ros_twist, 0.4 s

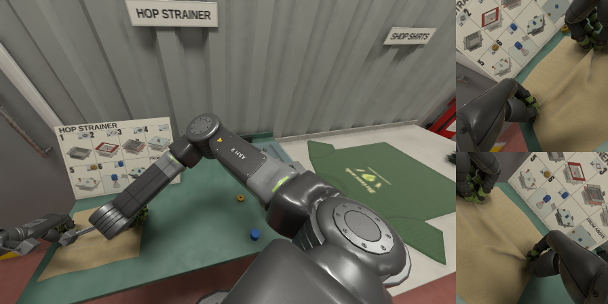R 483 5 16, 0 -1 -100, 97 -23 1, 0, tips 16 36 125, 22 50 125, 7 50 126, -12 47 121, -28 49 109. L 577 177 17, 0 -1 -100, -72 69 -1, 0, tips 16 -39 126, 22 -52 126, 5 -50 126, -13 -47 121, -27 -48 109. Base. Head -43 39. Camera 61 -58 569, 55 -53 -64, -69 -73 1

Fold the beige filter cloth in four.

right_twist: {linear: {x: 0.021, y: -0.007, z: 0.079}, angular: {x: 0.01, y: 0.02, z: 0.00}}
right_gripper: {position: 0.000}
right_thumb: {thumb_x: 0.000, thumb_y: 0.000, thumb_z: 0.000}
right_index: {index_x: 0.000, index_y: 0.000, index_z: 0.000}
right_middle: {middle_x: 0.000, middle_y: 0.000, middle_z: 0.000}
right_ring: {ring_x: 0.000, ring_y: 0.000, ring_z: 0.000}
right_little: {little_x: 0.000, little_y: 0.000, little_z: 0.000}
left_twist: {linear: {x: 0.019, y: -0.008, z: 0.078}, angular: {x: 0.00, y: 0.00, z: 0.00}}
left_gripper: {position: 0.001}
left_thumb: {thumb_x: 0.000, thumb_y: 0.000, thumb_z: 0.000}
left_index: {index_x: 0.000, index_y: 0.000, index_z: 0.000}
left_middle: {middle_x: 0.000, middle_y: 0.000, middle_z: 0.000}
left_ring: {ring_x: 0.000, ring_y: 0.000, ring_z: 0.000}
left_little: {little_x: 0.000, little_y: 0.000, little_z: 0.000}
cmd_vel: {linear: {x: 0.000, y: 0.000}, angular: {z: 0.000}}
head: {pan: 0.00, tilt: 0.00}
